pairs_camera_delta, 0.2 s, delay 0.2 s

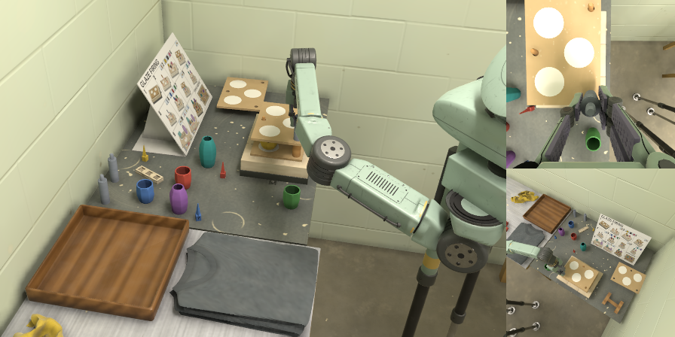R 143 -147 1834, 2 64 77, 98 13 -13, 26. Base. Camera 1158, 3 -81 -59

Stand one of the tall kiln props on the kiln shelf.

position x=+0 y=+2 z=+2 rotation rx=+0.0 ry=+0.1 rz=+0.0 grip=-8 | base forward=+0 left=+0 turn_left=+0.0
